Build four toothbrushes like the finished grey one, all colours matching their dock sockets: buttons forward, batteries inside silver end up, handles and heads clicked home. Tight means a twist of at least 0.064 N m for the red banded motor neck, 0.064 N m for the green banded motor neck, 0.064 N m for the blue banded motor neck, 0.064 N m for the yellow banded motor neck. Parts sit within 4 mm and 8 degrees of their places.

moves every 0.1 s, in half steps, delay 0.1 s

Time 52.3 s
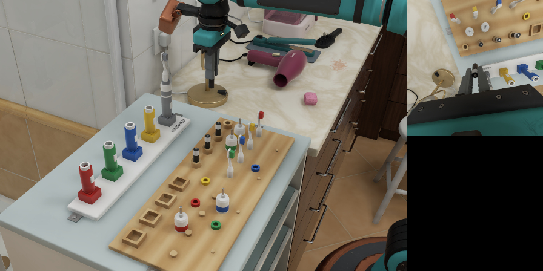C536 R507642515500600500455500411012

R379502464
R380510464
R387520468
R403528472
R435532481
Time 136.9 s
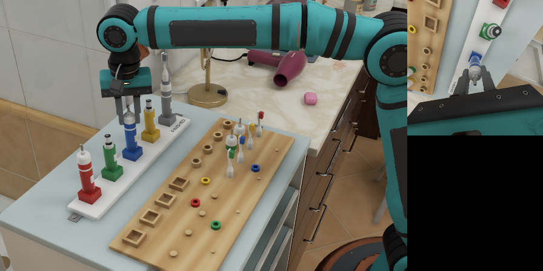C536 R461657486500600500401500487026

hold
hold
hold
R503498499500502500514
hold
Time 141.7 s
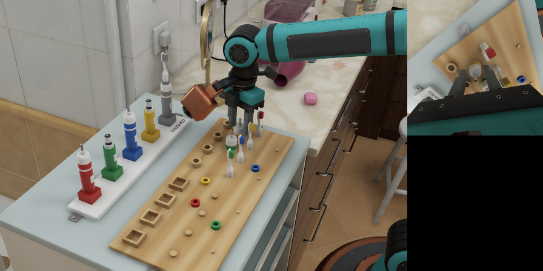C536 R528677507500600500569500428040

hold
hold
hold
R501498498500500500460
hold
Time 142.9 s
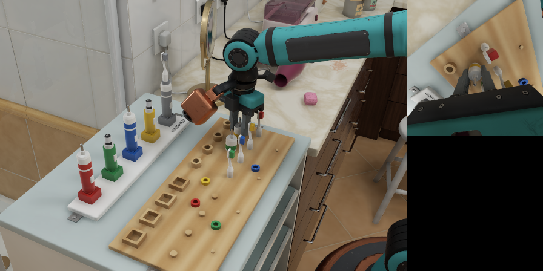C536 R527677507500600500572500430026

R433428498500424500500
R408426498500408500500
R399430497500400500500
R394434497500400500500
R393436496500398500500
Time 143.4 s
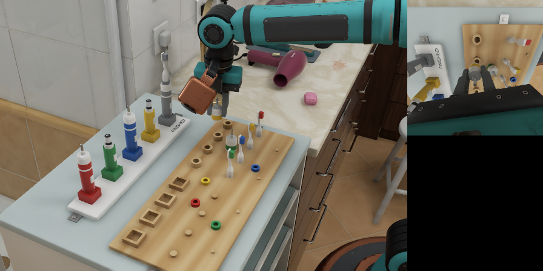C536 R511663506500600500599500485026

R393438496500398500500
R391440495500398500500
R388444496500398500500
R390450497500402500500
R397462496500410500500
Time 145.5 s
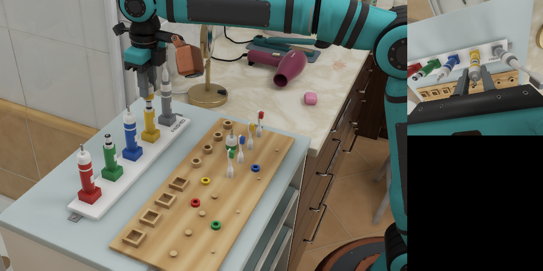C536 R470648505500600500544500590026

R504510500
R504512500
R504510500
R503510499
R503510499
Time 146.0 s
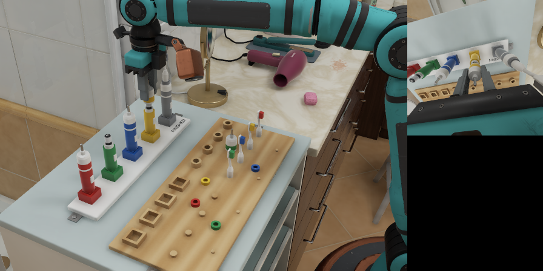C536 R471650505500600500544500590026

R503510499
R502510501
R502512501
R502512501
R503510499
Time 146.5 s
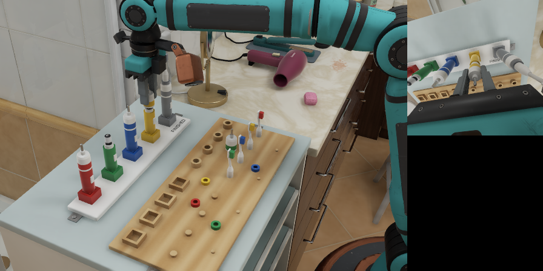C536 R470653505500600500544500590026

hold
R504500500
R504500500500500500500
hold
hold
R504500502500544500500
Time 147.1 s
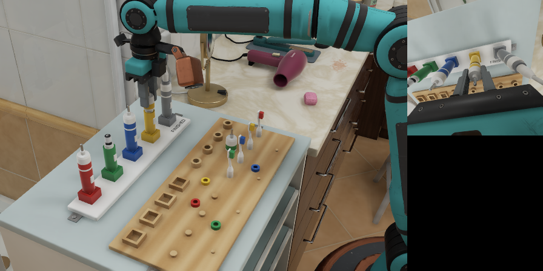C536 R470655505500600500544500590026

R504500502500588500500
R502500501500622500500
R503500499500628500500
R504500500500630500500
R504500500500630500500
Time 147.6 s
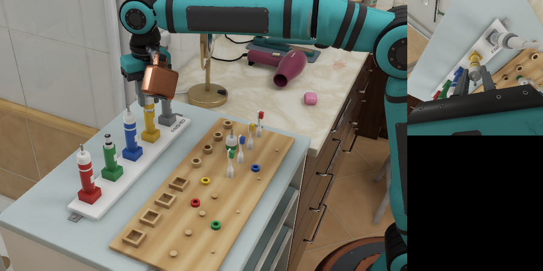C536 R470655505500600500592500539026

R504500502500630500500
R504500502500630500500
R504500502500630500500
R504500500500630500500
R504500500500630500500
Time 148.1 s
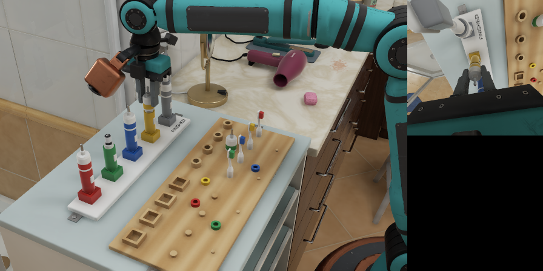C536 R470655505500600500583500444026

R504500500500630500500
R504500500500630500500
R504500500500630500500
R504500500500632500500
R504500500500632500500
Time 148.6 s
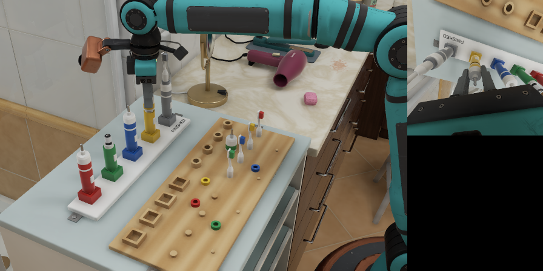C536 R470655505500600500497500400026

R504500500500630500500
R504500500498630499500
R504500500498630499500
R504500500500630500500
R504500500500630500500
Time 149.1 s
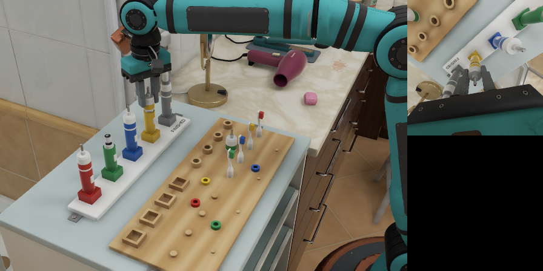C536 R470655505500600500414500449026

R504500500498622499500
R504500500498586499500
R504500500500544500500
hold
hold
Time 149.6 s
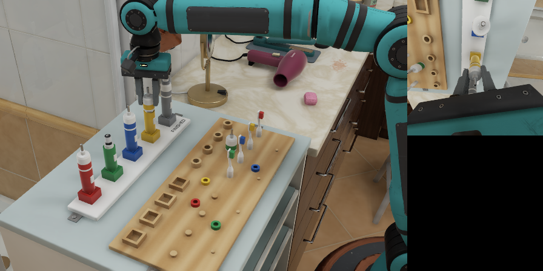C536 R470655505500600500401500514026

hold
R503496499
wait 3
R504498500500500500511
hold
hold
R502496501
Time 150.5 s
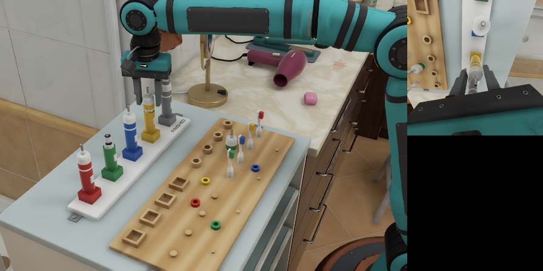C536 R471656505500600500401500514037

R502496501500498500500
R502498501500466500500
R503500499500426500500
R503500499499392502500
R503498499499380502500
R504496502499378502500
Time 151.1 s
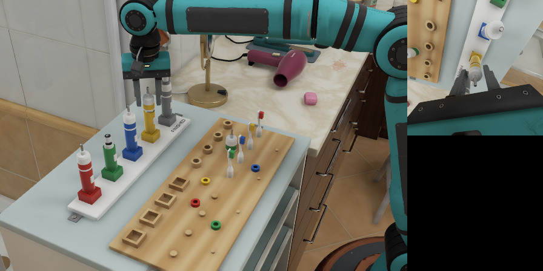C536 R470656505500600500402500478037

R504496502500378500500
R504496502500378500500
R503496499500378500500
R503496499499378502500
R503496499499378502500
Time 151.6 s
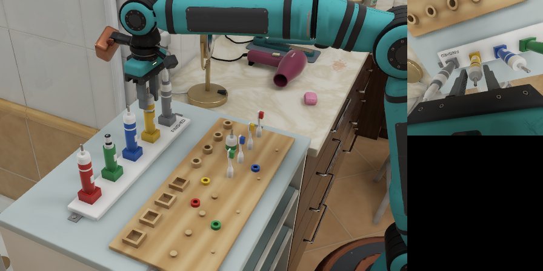C536 R470656505501600500461500408037

R502496501499378502500
R502496501499378502500
R502496501500378500500
R504498500500378500500
R504496500500378500500
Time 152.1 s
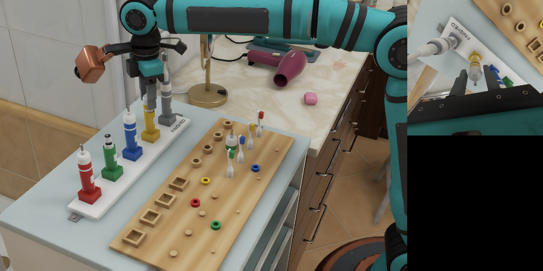C536 R470655505500600500552500414037

R503496499498380499500
R502496501498380499500
R502498501498378499500
R502498501500378500500
R503496499500380500500
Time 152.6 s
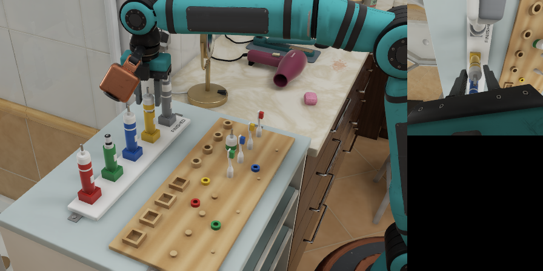C536 R470655505500600500600500491037

R503496499500412500500
hold
R502496501500486500500
R502498501500500500485
hold
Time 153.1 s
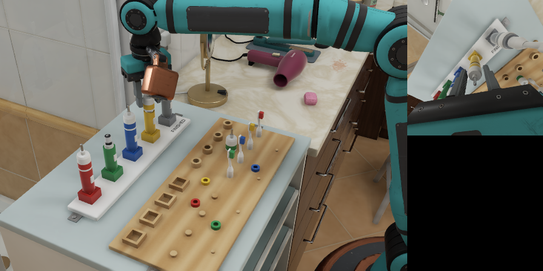C536 R470655505500600500588500548037

R504498500
R504498500500500500500
R504498500500502500500
R503498499500534500495
R503498499500574500500
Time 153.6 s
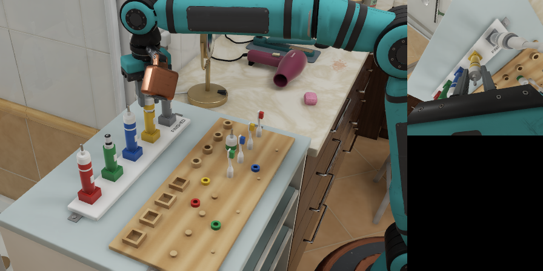C536 R470655505500600500589500547026

R503498499500608500500
R504498500500620500500
R504498500500622500500
R504498500500622500500
R503498499500622500500
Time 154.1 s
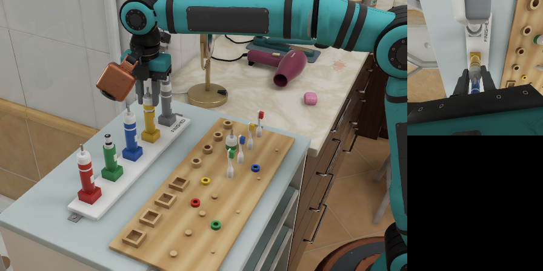C536 R470655505500600500594500466026

R503498499500622500500
R503498499500620500500
R503498499500620500500
R503498499500622500500
R503498499500622500500
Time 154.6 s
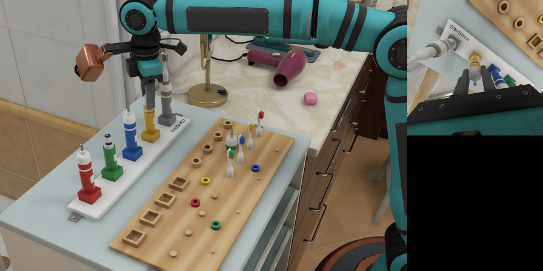C536 R470655505500600500528500404026

R503498499500622500500
R503498499500622500500
R503498499500622500500
R503498499500622500500
R503498499500622500500
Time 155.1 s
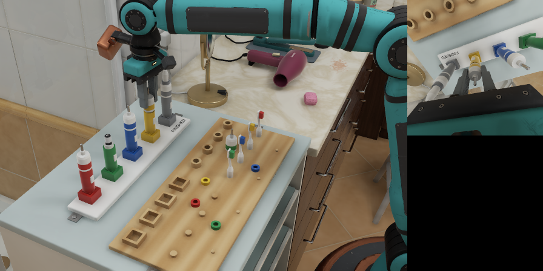C536 R470656505500600500439500421026

R502498501500622500500
R502498501500622500500
R502498501500618500500
R503498499500588500500
hold
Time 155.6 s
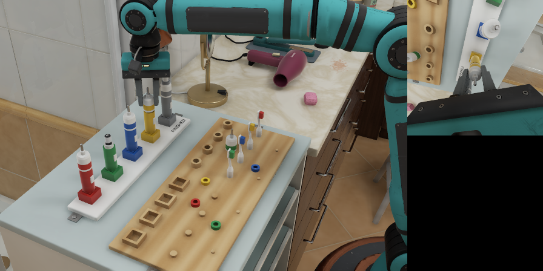C536 R470656505500600500400500502026

R503498499500514500500
hold
hold
R504498502500500500510
hold
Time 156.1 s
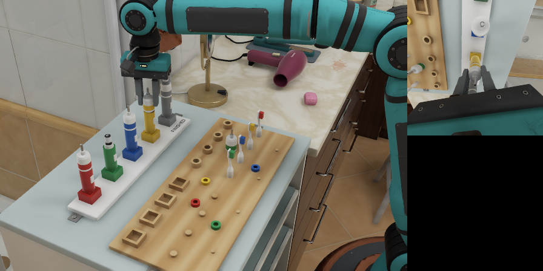C536 R470656505500600500401500514026

hold
R503496499
R503496499499496502500
R503496499499466502500
R502498501500426500500
R502498501500392500500
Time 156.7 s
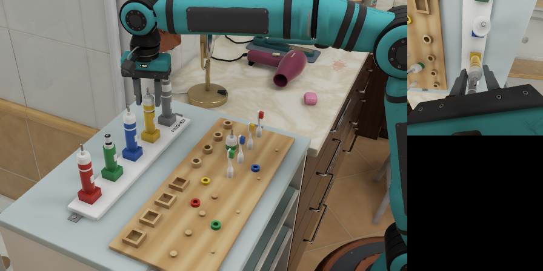C536 R470656505500600500400500509036

R503498499500380500500
R504496500499378502500
R504496500499378502500
R504496502499378502500
R503498499499378502500
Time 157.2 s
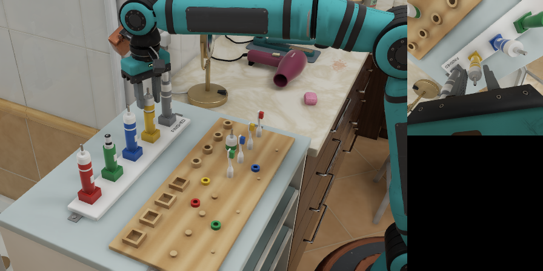C536 R470656505500600500429500429036

R503498499499378502500
R503496499499378502500
R504496502499378502500
R504496502499378502500
R504498502500378500500
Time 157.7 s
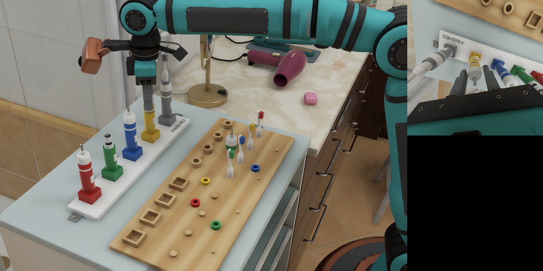C536 R470656505500600500516500401036

R503498499500380500500
R503498499500380500500
R503496499499378502500
R502496501499378502500
R502496501500378500500
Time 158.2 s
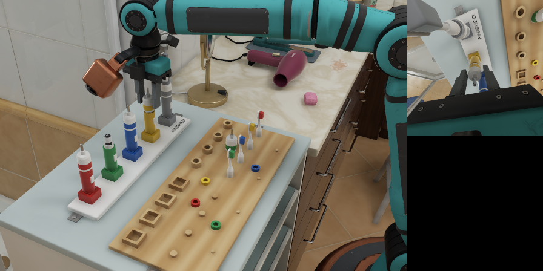C536 R470656505500600500589500455036

R502498501500378500500
R503498499500382500500
R503496499500412500500
hold
R502496501501486498500
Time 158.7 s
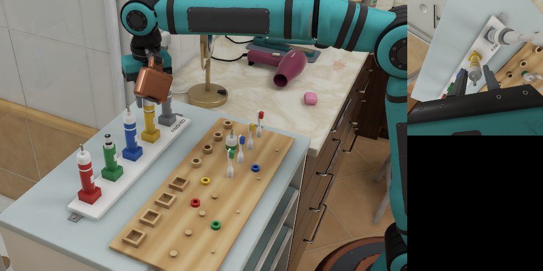C536 R470656505499600500591501542036

R504498502500498500485
R504498502500500500500
hold
hold
R503498499500504500500
R503498499500534500500
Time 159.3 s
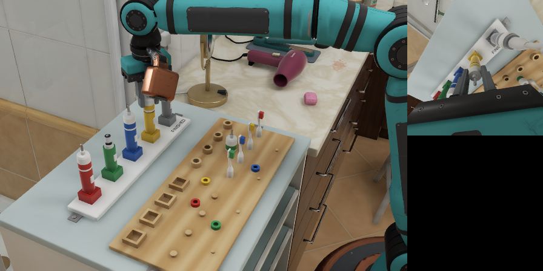C536 R470656505500600500588500548027

R503498499498576499500
R503498499498608499500
R504498500500620500500
R504498500500620500500
R504498500500622500500
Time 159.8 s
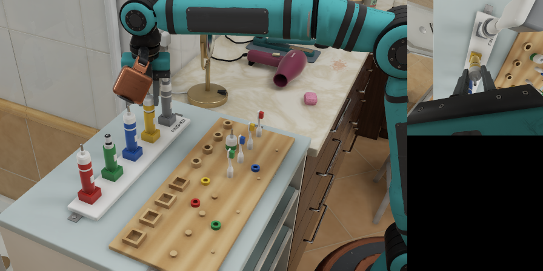C536 R470656505500600500600500494027

R504498500500622500500
R503498499500622500500
R503498499500622500500
R503498499500622500500
R504498500500622500500
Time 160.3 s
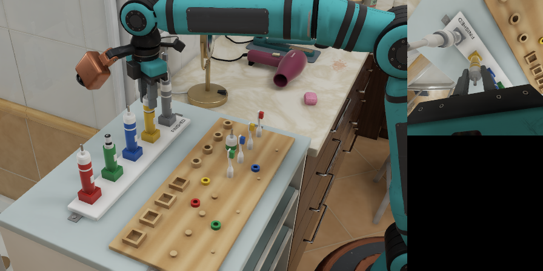C536 R470656505500600500554500416027

R504498500500620500500
R503498499500620500500
R503498499500622500500
R503498499500622500500
R503498499500622500500
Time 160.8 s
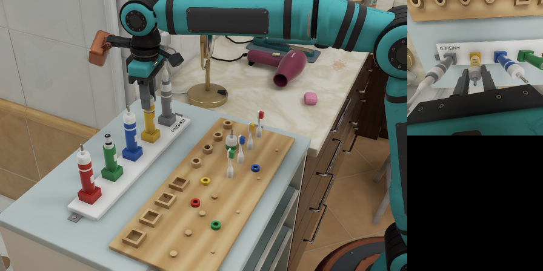C536 R470656505500600500464500407027

R503498499500622500500
R503498499500622500500
R502498501500622500500
R502498501500618500500
R504498502500588500500
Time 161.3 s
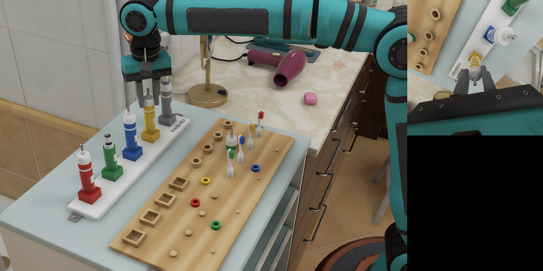C536 R470656505500600500403500475027

hold
R503498499500514500500
hold
hold
R504498500500500500510
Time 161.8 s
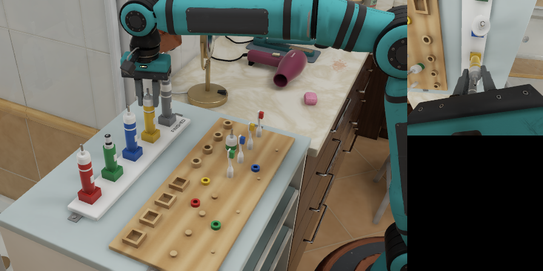C536 R470656505500600500401500514027

hold
hold
R502496501
R502496501499498502500
R502496501499466502500
R503496499500426500500
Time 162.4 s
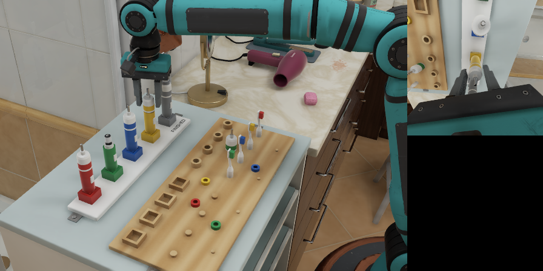C536 R470656505500600500401500514037

R503496499500392500500
R503498499500380500500
R504498502499378502500
R504498502499378502500
R502496501499378502500
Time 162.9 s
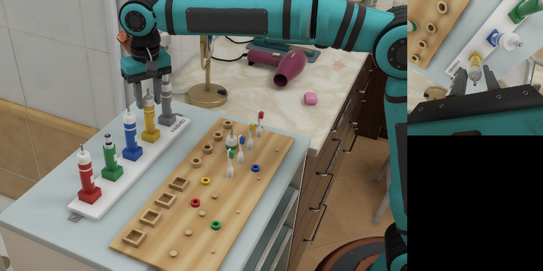C536 R470656505500600500417500444037

R503496499499378502500
R503496499499378502500
R504498500499378502500
R504498502500378500500
R502498501500378500500
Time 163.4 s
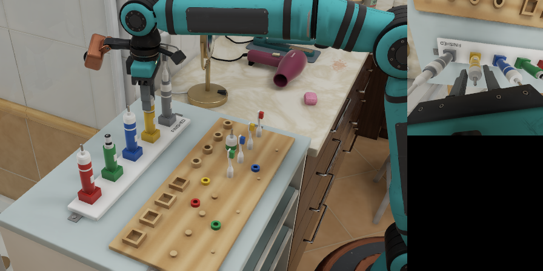C536 R470656505500600500497500400037

R502496501499378502500
R503496499499378502500
R504496500499380502500
R503496499500380500500
R502498501500378500500
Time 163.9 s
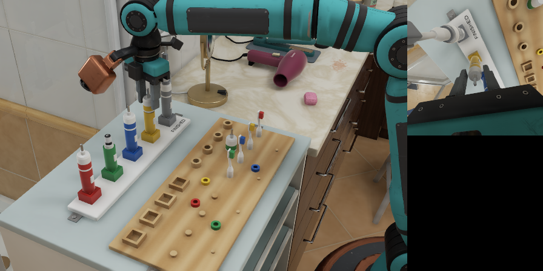C536 R470656505500600500580500439037

R502498501500378500500
R504498502500378500500
R504496500500382500500
R503496499500412500500
hold
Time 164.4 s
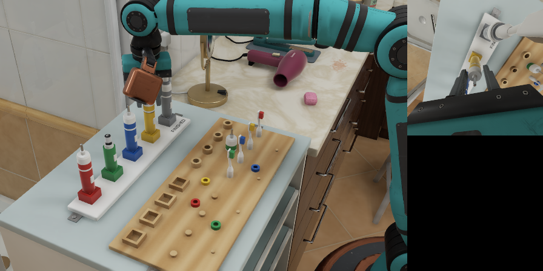C536 R470656505499600500596501528037

R502496501501486498500
R502498501501498498485
hold
R503498499
hold
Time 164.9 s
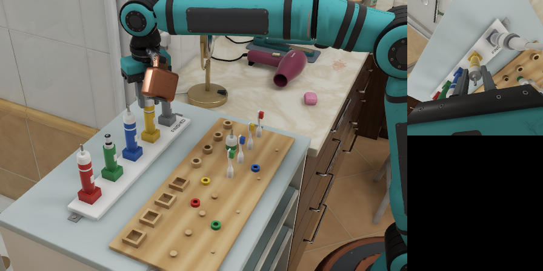C536 R470656505500600500588500548027

R504498500499504502500
R504498500499534502494
R504498500498576499500
R503498499498608499500
R503498499500620500500
R503498499500622500500
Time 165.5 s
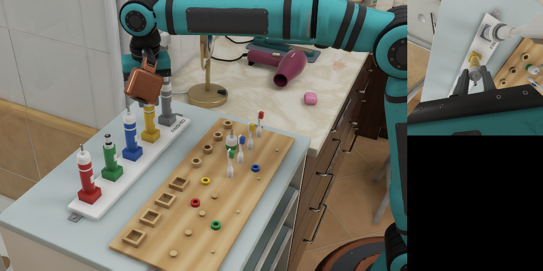C536 R470656505500600500599500513027

R504498500499622502500
R504498500499622502500
R504498500500622500500
R503498499500622500500
R503498499500622500500
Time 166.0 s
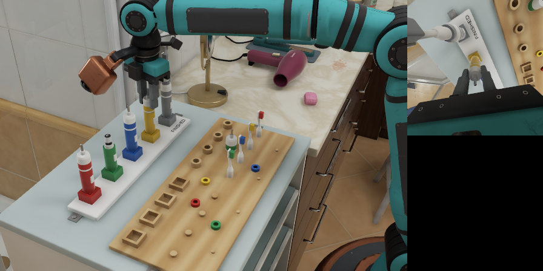C536 R470656505500600500569500427027

R503498499500622500500
R503498499500622500500
R503498499500622500500
R503498499500622500500
R502498501500622500500
